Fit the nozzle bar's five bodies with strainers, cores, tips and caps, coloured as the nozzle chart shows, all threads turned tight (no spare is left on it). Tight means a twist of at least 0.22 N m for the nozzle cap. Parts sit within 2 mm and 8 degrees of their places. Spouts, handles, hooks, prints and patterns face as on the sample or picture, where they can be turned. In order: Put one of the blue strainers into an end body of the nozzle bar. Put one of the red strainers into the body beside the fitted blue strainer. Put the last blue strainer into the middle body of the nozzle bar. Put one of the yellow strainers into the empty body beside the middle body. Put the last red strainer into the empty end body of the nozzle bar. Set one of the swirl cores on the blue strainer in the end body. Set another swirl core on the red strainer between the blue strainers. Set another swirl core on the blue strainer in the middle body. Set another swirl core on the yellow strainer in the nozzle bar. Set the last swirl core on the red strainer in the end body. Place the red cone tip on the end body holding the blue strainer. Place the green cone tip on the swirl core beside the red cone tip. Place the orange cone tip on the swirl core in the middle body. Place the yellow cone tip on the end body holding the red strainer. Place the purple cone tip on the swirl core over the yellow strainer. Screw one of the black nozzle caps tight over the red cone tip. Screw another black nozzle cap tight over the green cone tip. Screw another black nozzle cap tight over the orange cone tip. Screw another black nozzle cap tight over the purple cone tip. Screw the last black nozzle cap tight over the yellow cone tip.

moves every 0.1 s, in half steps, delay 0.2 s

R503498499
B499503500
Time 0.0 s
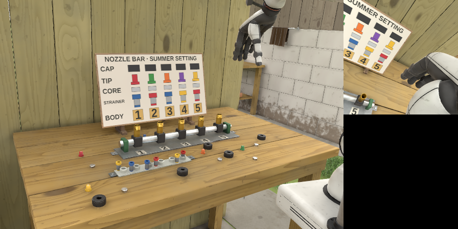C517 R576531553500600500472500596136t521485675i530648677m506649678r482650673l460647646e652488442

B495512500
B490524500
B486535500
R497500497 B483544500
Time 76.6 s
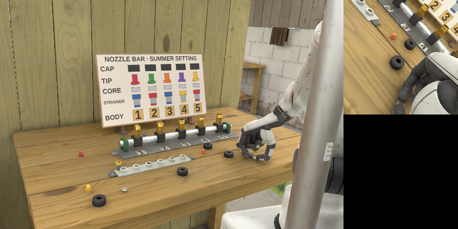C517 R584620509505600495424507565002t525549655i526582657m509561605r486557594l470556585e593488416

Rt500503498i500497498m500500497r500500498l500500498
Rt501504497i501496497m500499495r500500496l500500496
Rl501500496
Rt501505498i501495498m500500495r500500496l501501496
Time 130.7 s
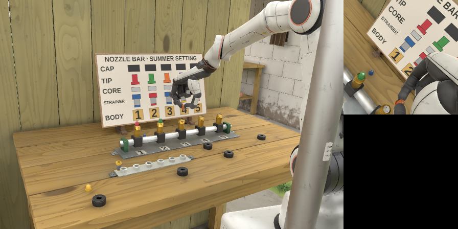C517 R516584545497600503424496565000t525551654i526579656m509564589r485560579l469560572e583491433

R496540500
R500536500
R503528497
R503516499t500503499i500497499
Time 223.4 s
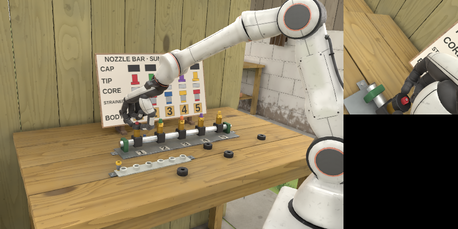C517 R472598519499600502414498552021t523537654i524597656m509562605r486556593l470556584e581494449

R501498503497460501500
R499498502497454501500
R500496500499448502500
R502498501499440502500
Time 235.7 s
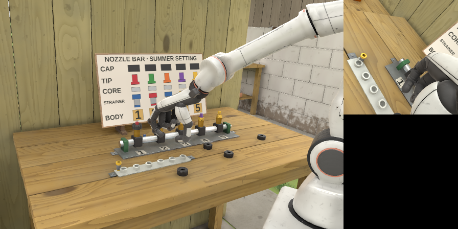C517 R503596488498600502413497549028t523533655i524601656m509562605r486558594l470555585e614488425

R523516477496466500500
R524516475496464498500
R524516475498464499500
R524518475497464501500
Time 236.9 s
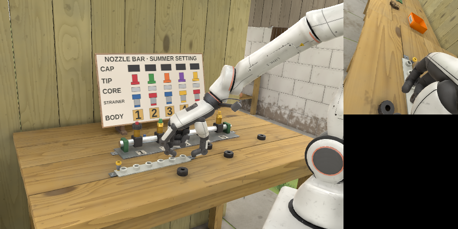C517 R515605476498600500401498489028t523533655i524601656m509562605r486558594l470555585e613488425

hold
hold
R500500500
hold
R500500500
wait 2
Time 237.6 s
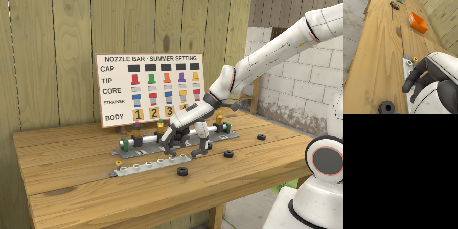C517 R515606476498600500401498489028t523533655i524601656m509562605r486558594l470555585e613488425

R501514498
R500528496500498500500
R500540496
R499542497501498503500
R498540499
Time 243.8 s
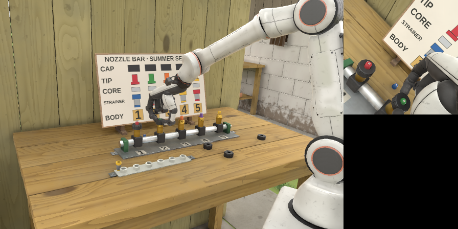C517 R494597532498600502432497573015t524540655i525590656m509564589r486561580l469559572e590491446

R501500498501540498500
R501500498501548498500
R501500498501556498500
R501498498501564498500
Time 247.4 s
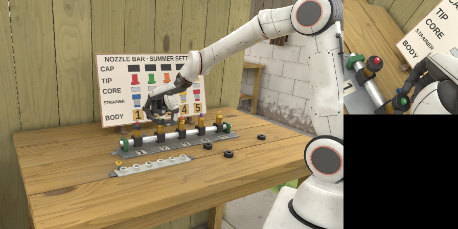C517 R494597532499600503411498546021t524537655i524596656m509561605r486557594l470555584e590492449

R498496499498446504500
R500498500499440502500
R500498500497430501500
R499498502496420500500
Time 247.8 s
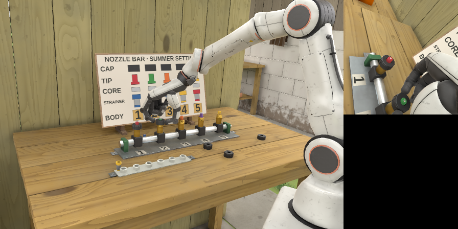C517 R493597532498600502401498514021t524537655i524596656m509561605r486557594l470555584e588494455

R499500502497416501500
R500500500498414499500
R499500497496414498500t500505500i500496501
R499500497496416498500
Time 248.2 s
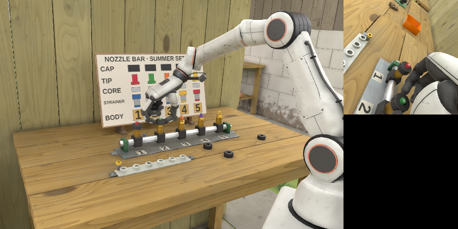C517 R493597532497600501415498448021t524537655i524596656m509561605r486557594l470555584e578505472

R501500498496424498500i500495500
R499498497497450497500t500498500i501494500
Rt500499499i501497499
R503500499497524497500t500503498i501495497m500500497r500500497l500501498
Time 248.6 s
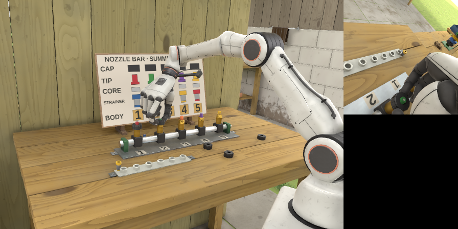C517 R492597532497600499451498413016t524540655i524593657m509561605r486557594l470555584e569517481

R504500500498560499500t500508497i501494496m500499495r500500496l501500496
R506496501499576502500i501494497r500500496l501501496
R506496501501584503500t502509498i501493498m500500495r500500496l501501496
R504496500501588503500m500500495r500500496l501501496
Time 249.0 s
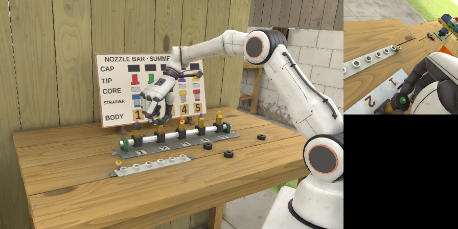C517 R492598532499600498431498428015t523540654i525591656m509561601r486557591l470556582e570515480

R505496498501588503500r499500496
R505496498502588501500m500500496r499501496l500501497
R504496495504582502500m500500496r500501496l500500497
R504498495506572502500m500500496r500501496l500501497
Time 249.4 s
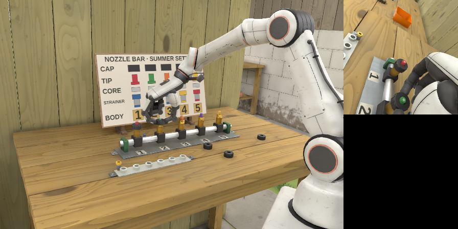C517 R493598533498600498401498484014t523540654i525591656m509561596r486557586l470557577e582501467

R504498495504562502500t503508497m500501497r500501496l500501497
R502498494502552501500
R502498494503546499500m500502498r499502498l500501498
R502498496504540500500
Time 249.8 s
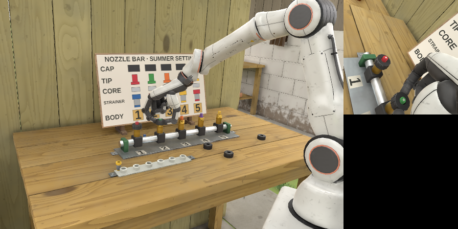C517 R494597533498600500406498535014t523541654i525591656m509561591r486558581l469558573e588493454

R500498496504536500500
R500496496502534501500m500501499r500502499
R500498496502534501500
R500498496503534499500
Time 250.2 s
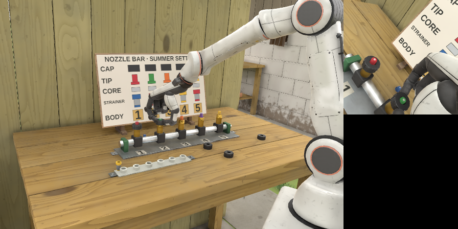C517 R494597533498600502421497561015t524540654i525591656m509563590r486560580l469559572e590492448

R500496496501534498500
R499498497501536498500
R497498497503540499500
R497498497503544499500
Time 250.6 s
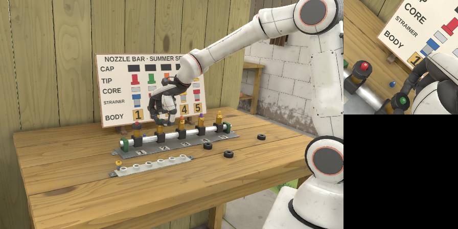C517 R494597533498600502441498581016t523540654i525591656m509564589r486561579l469559572e590491445

R497498497501554498500
R497496497501564498500
R497498497503574499500
R497498497503582499500
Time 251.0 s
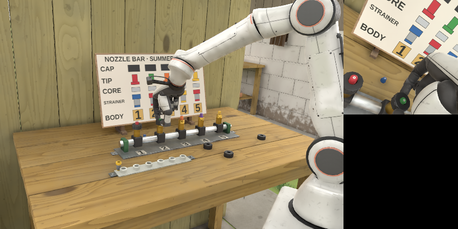C517 R494597532499600502477498597016t523540654i525591656m509564589r486561579l469559572e585492445

R497498497501588498500
R494498498499590497500
R494498498499590497500
R496498498499588497500
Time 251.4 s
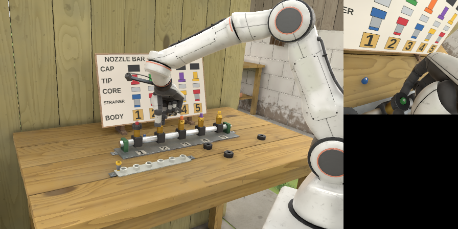C517 R494598532500600503541498591016t523540654i524591656m509564589r486561579l469559572e570499450

R496498498499584497500t503507498
R496498498499562497500t501503499i500497499
R497498501498528499500t500499500i500500499
R499498502498508499500i500501500
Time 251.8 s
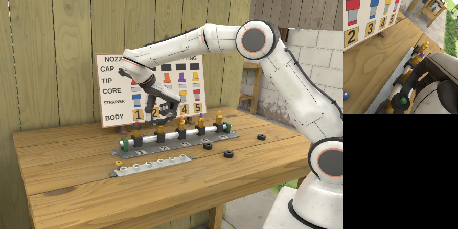C517 R494598531502600502583497556016t523541654i524591657m509564589r486561579l469559572e558509456

R500498500t500498500
Rt500497500i500501500
Rt500496500i500502500
Rt500498500i500502499
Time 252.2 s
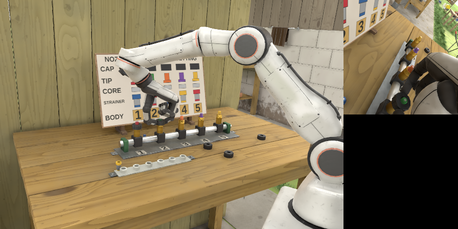C517 R494597531503600501587497550019t523539654i524594657m509564589r486561579l469559572e554513459

R502498501500498500500
R502498501500474500500
R504498502500440500500m500498507r500498506l501498505
R504496500500420500500t501500500m500499508r500498505l500498504
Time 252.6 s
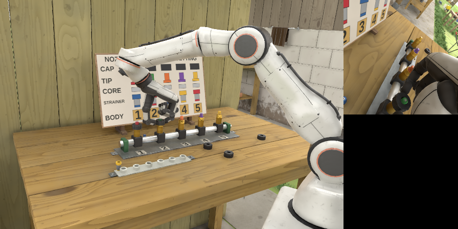C517 R493598532503600501585497553022t523536654i524596656m509564589r486561579l469559572e554513459

R504496500499412502500m500501510r501497509l500497508
R504498502501410503500m500500509r500500506l500499504
R504496502501412503500m499499507r499500505
R503496499501412503500m499499505r499500503l501500502
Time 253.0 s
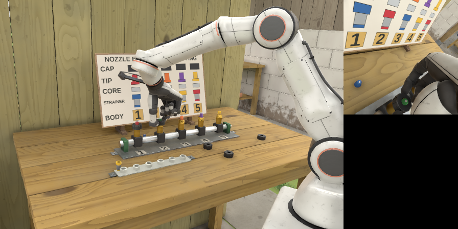C517 R494598532503600501539498592022t523536654i524596656m509563599r487558587l469556578e567501451

R502496501501418503500r500500503l501500502
R502498501501426503500l501500502
R502498501500434504500r500499502l500500503
R504496500500446504500
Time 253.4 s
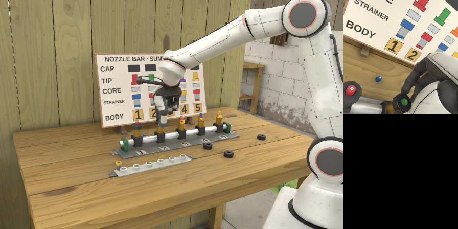C517 R493598532501600502470498595022t524536654i524596656m508562605r486559592l470556582e585492445

R504494502500454504500r500499501l500500502
R502496501499460502500
R503496503499464502500
R502498501499468502500
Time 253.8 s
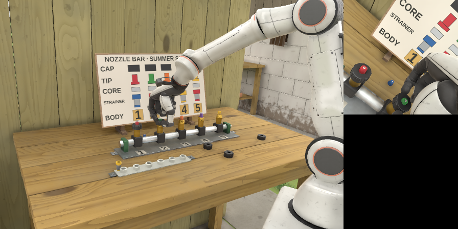C517 R493597532500600503438498578022t524536654i524596656m508562605r486557593l469556584e589491445

R502498501499468502500
R502498501499466502500
R502498501499466502500
R500498500499466502500
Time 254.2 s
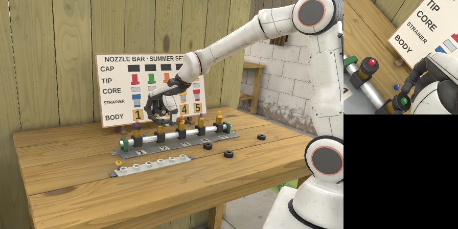C517 R493597532499600503422498563022t524536654i524596656m508562605r486557593l469556584e590491447

R500498500497462501500
R500498500497456503500
R502498501498450504500
R500498500499444502500
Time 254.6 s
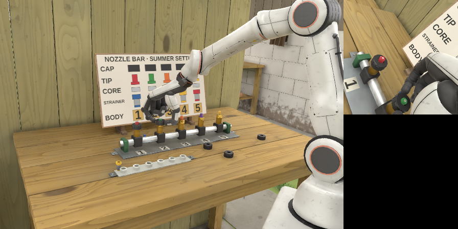C517 R493598532499600502406498534022t524536654i524596656m508562605r486557593l469556584e589493452

R500498500497436501500
R500498500496424500500
R500498500497416501500
R500500500498414499500
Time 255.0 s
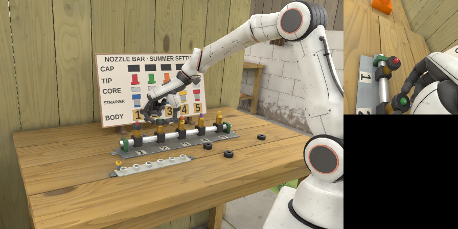C517 R493597532497600501400498493022t524536654i524596656m508562605r486557593l469556584e586496459

R501500498496414498500t500502500i500498500
R501500498496416498500t501505500i501495500
R501500498497418497500
R500500496497436497500i500495500
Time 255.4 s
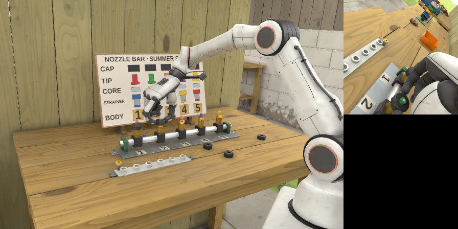C517 R492597532496600500431497428019t524538654i524595656m508562605r486557593l469556584e573511478

R499502497495468496500t500499500i500499500
R503500499497510497500t499502499i500497499m500500498r500500498l501500499
R503500499499548497500t500505498i501494497m501500495r500500496l501501496
R505498498499572497500t500507498i501493497r500500496
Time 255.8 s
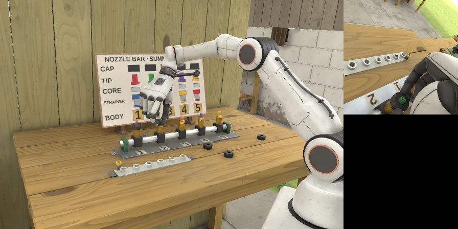C517 R492598532498600498451497413017t524539654i525593657m508562604r486557593l469556584e567519483

R505498498500582500500t502508497i501492497m500500495r500500496l501501496
R505496498501586503500t502508498m500500496r500500496l501501497
R505496498501588503500m500500496r500500496l501501497
R506498496502590501500m500500496r500501496l500501497
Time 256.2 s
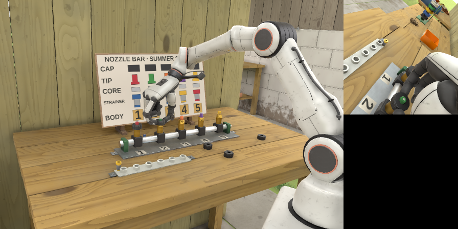C517 R492598533499600498415498447015t523540654i525590656m509562599r486557589l470557580e575509476

R504498495504586502500m500500496r500501496l500500497
R504496495504574502500m500500496r500501496l500501497
R502498494504564502500m500500496r499501496l500501497
R502498494504556502500
